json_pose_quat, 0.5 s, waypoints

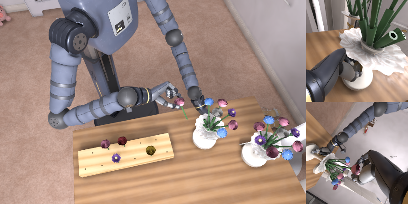R 478 -121 326, 92 20 -34, -25 96 -11, 19, tips 15 22 124, 15 68 125, 7 45 63, -10 43 56, -22 42 51. L 632 -57 42, 23 -73 -64, -95 -31 0, 9, tips 14 -28 124, 16 -60 125, 7 -46 62, -10 -43 56, -22 -42 51. Base. Camera 641 -549 1095, -28 42 -86, 84 55 -1
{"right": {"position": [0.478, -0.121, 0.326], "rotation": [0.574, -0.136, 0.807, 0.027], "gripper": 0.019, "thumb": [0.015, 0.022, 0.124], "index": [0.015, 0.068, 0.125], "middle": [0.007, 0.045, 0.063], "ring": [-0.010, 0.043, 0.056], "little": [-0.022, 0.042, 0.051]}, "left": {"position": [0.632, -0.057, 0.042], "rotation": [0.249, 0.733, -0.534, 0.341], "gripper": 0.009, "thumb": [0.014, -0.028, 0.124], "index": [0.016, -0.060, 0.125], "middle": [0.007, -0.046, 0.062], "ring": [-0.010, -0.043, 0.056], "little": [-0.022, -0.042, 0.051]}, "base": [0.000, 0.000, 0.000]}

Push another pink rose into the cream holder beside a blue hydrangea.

{"right": {"position": [0.525, -0.065, 0.296], "rotation": [0.603, -0.142, 0.785, 0.025], "gripper": 0.005, "thumb": [0.015, 0.030, 0.122], "index": [0.016, 0.061, 0.123], "ring": [-0.010, 0.044, 0.055], "little": [-0.021, 0.041, 0.052]}, "left": {"position": [0.632, -0.056, 0.043], "rotation": [0.249, 0.733, -0.534, 0.340], "gripper": 0.000, "thumb": [0.019, -0.048, 0.117], "index": [0.019, -0.041, 0.118], "ring": [-0.011, -0.043, 0.055], "little": [-0.021, -0.041, 0.052]}}
